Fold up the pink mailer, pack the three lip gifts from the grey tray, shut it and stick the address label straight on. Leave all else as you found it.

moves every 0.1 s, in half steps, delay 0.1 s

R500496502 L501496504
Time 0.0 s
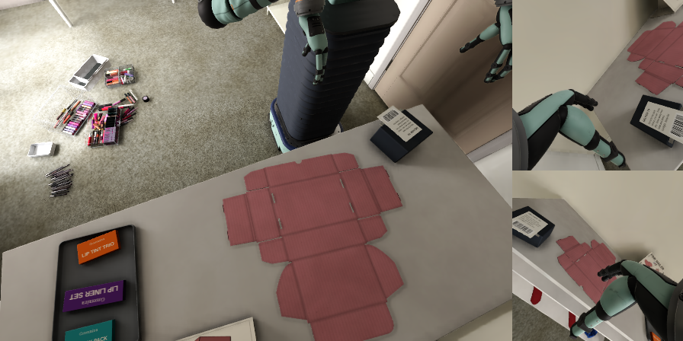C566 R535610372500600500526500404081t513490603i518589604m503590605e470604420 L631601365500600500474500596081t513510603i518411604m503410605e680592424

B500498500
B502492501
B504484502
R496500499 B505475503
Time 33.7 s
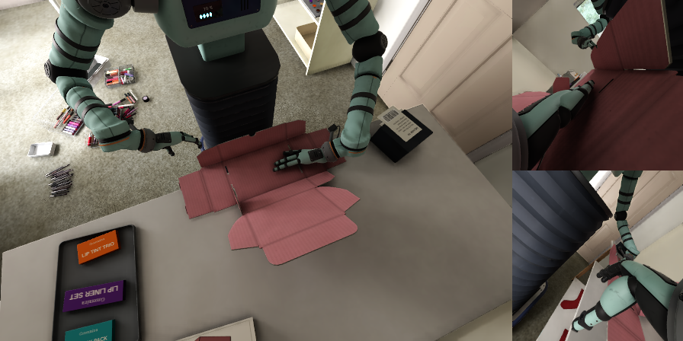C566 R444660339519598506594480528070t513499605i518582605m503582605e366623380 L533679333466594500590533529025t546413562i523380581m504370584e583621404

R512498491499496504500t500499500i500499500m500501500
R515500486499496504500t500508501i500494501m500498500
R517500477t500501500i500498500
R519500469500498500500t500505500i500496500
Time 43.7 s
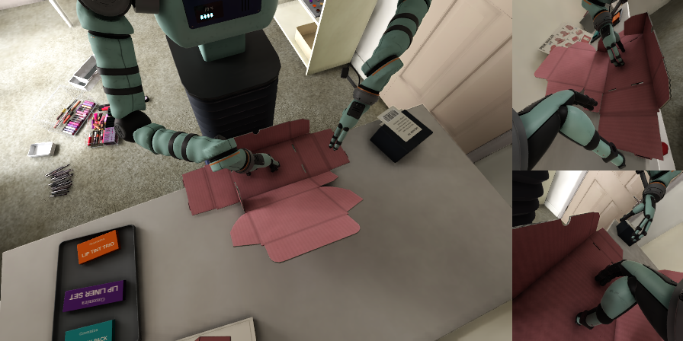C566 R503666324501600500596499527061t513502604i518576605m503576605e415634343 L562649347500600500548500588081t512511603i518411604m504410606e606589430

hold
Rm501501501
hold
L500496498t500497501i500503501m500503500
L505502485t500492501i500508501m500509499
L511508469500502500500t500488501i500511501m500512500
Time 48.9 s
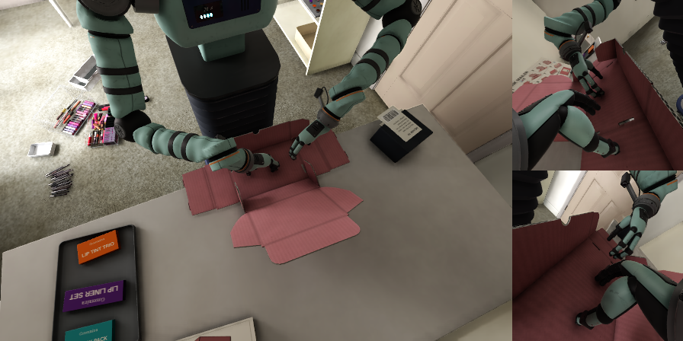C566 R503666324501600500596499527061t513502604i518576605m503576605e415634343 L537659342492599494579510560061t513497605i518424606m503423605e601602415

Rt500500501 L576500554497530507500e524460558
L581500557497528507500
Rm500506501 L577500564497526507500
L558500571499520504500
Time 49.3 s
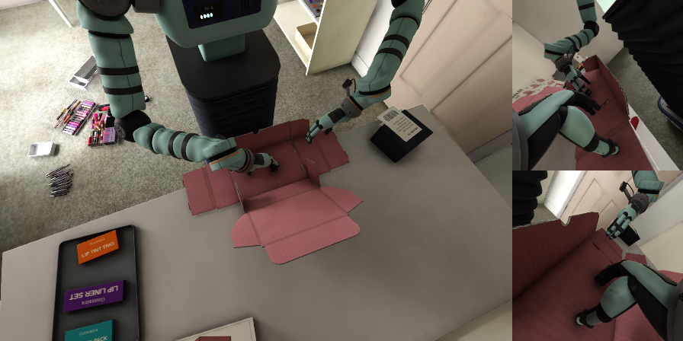C566 R503666324501600500596499527061t513502605i518576605m504576606e415634343 L553660356485599493589516542061t513497605i518424606m503423605e604594429

Rm500507501 L531500577500512502500
Rt500500499 L503500575500508502500
L478500565
L464502546
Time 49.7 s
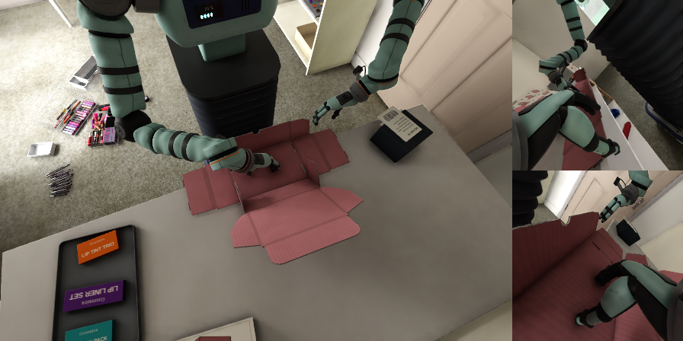C566 R503666324501600500596499527061t513502605i518576605m503576605e415634343 L555660372484598493592518536061t513497605i518424606m503423605e605588441

L457502518
L461502493
L473502472
L486500458
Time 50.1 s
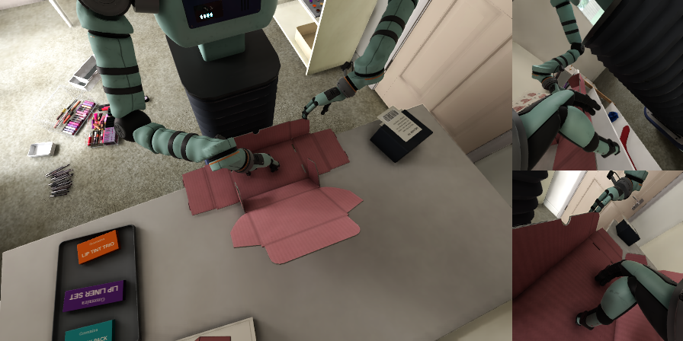C566 R503666324501600500596499527061t512502604i518576605m503576605e415635343 L547661372484598494592518536061t513497605i518424606m503423605e604591439

Rm501507501 L501498451
L506494447
L502492446
Rm501507502 L491490447
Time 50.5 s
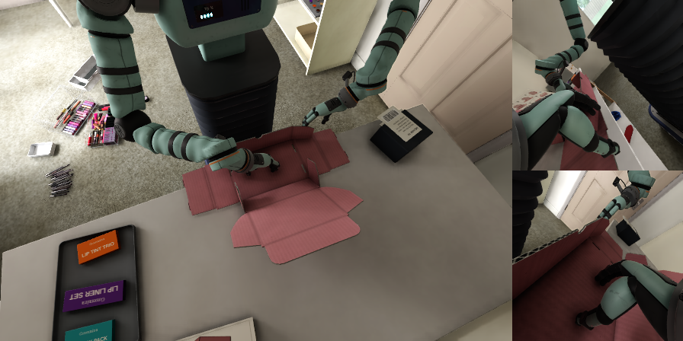C566 R503666324501600500596499527061t513502604i518576605m503576605e415635343 L548660361483598494592518536061t513497605i518424606m503424605e604595431

Rt500500501i500501500 L481488447
L468488452
L455492457
L445498468
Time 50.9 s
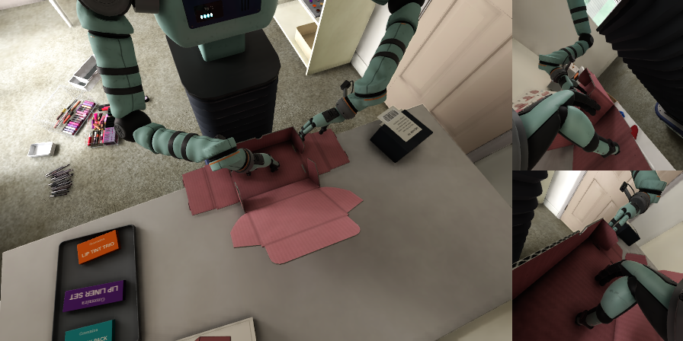C566 R503666324501600500596499527062t513502605i518577605m504576605e415634343 L542659350483598494592518536061t513497605i518424606m503424605e602600421

L442502481e489516462
L447506494
L456510506
Rm500508501 L466510514i499498499
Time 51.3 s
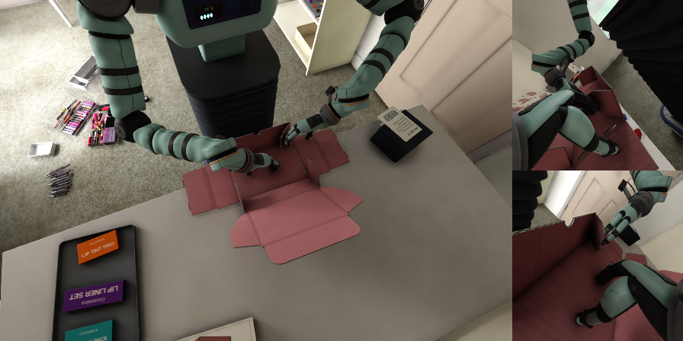C566 R503666324501600500596499527061t513503605i518577605m504576605e415635343 L530660348484598494592518536061t513497605i518425606m503423605e600603414

L477506516
L484504512
hold
Rt500499499 Li501499500
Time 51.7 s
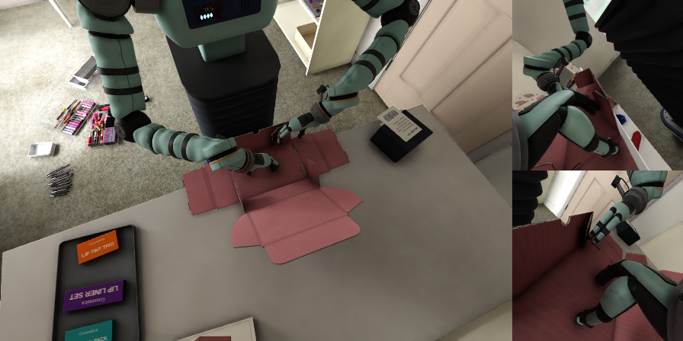C566 R503666324501600500596499527061t513503605i518577605m504576605e415635343 L527662351483598494592518536061t513497605i517424605m503423605e599605415

hold
hold
Rt500499500
L506494490
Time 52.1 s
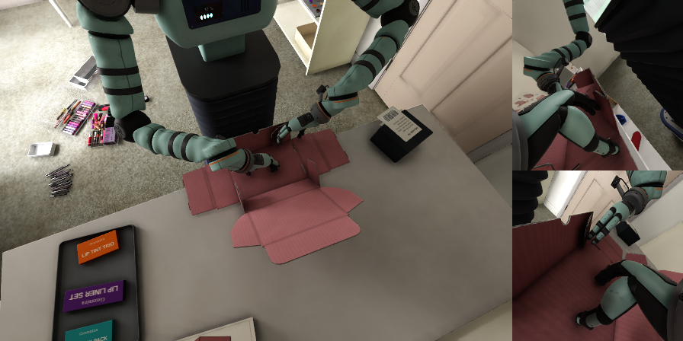C566 R503666324501600500596499527062t513502604i518577605m504577605e415635343 L527662351483598494592518536061t513497605i518423605m503423605e599605415

L517486477502498500500
L523474468505494503500
L524458461508488506500
L520444462512482509500
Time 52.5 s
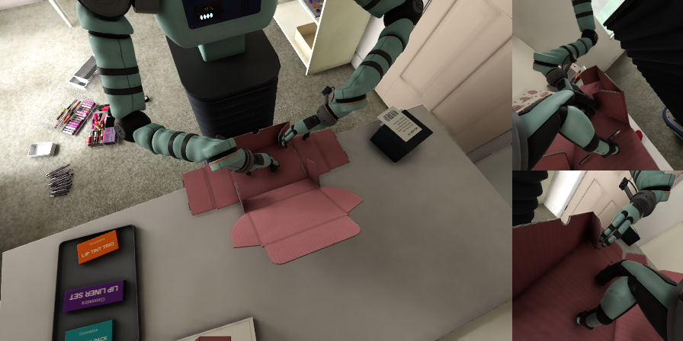C566 R503666324501600500596499527062t513502604i518577605m503577605e415635343 L531656344481598496589518541062t513497605i518423605m503423605e600602412

L513434466515478511500i500501500
L508432471515478511500
L505438476513480511500
Rt500498501 L502458483510486508500
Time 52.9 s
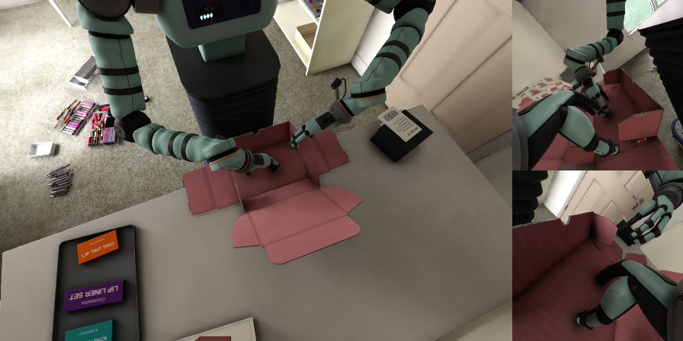C566 R503666324501600500596499527062t513503604i518577605m504577605e415635343 L533642338473596503580520557061t513497605i518424605m503423605e602594409

L501482494505492505500
L500494498500498502500
Rm500508502 L500498500
hold
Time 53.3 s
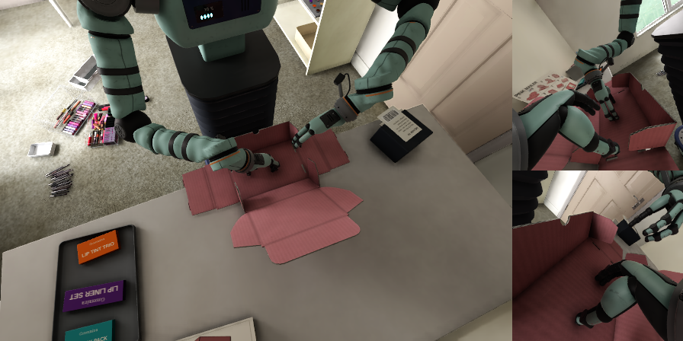C566 R503666324501600500596499527062t513502605i518577605m504576605e416635343 L534640337471596504578521560061t513497605i518424605m503423605e603593409

Lt500502500i500498500
Lt500510499i500489498m500494499
Lt498521494i500477492m500482495
Rt500498499 Lt500527488i500472487m500473490
Lt499524486m500474488
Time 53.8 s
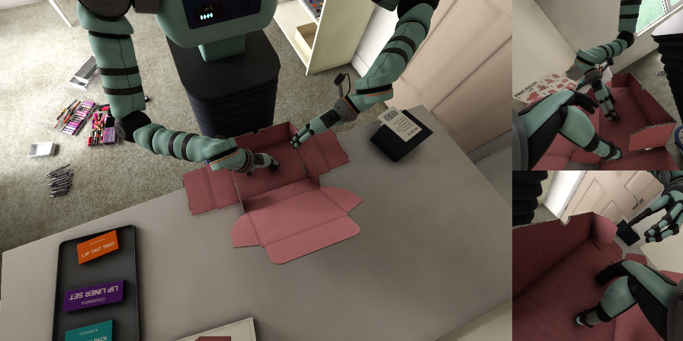C566 R503666324501600500596499527061t513502605i518577605m504576605e415635343 L534640337471596504578521560081t512511603i518408601m503412603e603593409

Li500487491
Lt501506494m500491494
Lt501503497
Rm500509501
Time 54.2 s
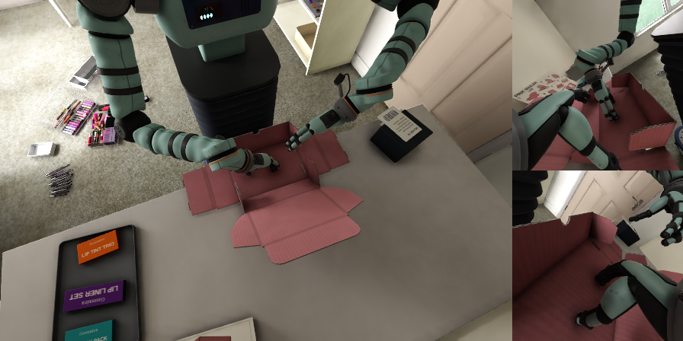C566 R503666324502600500596498527062t513502604i518577605m503576605e415635343 L534640337471596504578521560081t512530590i518391590m503391592e603593409

L500498498503496503500
L501496496508492508500
L501494494511486514500
L503492493514482517500
